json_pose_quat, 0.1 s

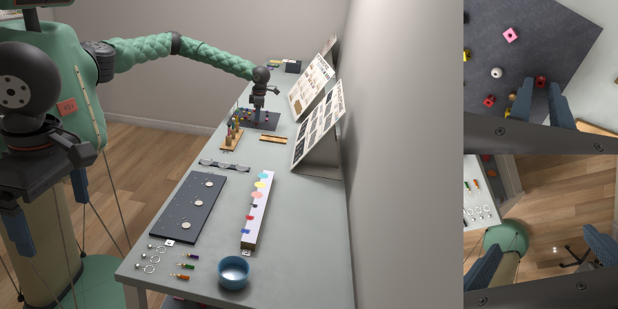R 508 -538 1192, 0 0 -100, 0 -100 0, 110. L 637 643 899, 0 0 -100, 20 -98 0, 21. Base. Camera 834 -859 1526, -18 86 -48, 97 23 4
{"right": {"position": [0.508, -0.538, 1.192], "rotation": [0.000, -1.000, 0.000, 0.001], "gripper": 0.110}, "left": {"position": [0.637, 0.643, 0.899], "rotation": [0.000, 0.995, 0.098, 0.001], "gripper": 0.021}, "base": [0.000, 0.000, 0.000]}

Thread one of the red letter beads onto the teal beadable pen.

{"left": {"position": [0.637, 0.643, 0.893], "rotation": [0.001, 0.996, 0.094, 0.000]}}
